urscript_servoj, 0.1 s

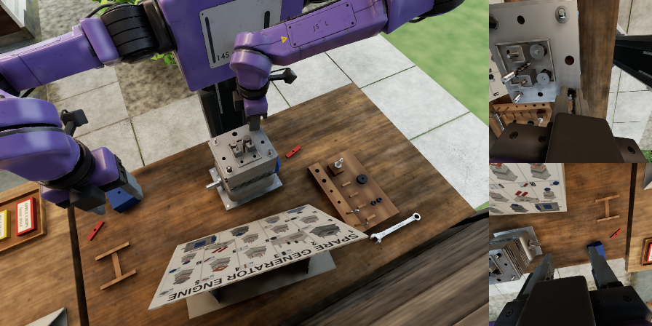R joints 132 87 68 119 -27 -136 85, 390 -383 1125, 0 0 -100, -1 -100 0, 60. L joints 110 11 80 121 -49 -89 28, 279 -49 1019, 0 0 -100, -96 27 0, 12. Torso joints 796. Base. Camera 627 -217 1539, -43 16 -89, 43 90 -4
servoj([2.3086, 1.5212, 1.1913, 2.0818, -0.4683, -2.3755, 1.4880]) # right
rq_move(91) # right
servoj([1.9252, 0.1876, 1.3989, 2.1124, -0.8606, -1.5590, 0.4800]) # left
rq_move(223) # left
set_torso([0.796])
set_base([0.000, 0.000, 0.0000])

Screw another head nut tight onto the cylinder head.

servoj([2.3062, 1.5220, 1.1898, 2.0836, -0.4747, -2.3700, 1.4845]) # right
servoj([1.7867, 0.2044, 1.4796, 2.1118, -0.8934, -1.7068, -0.0620]) # left
rq_move(255) # left
set_torso([0.797])
set_base([0.000, 0.000, 0.0002])
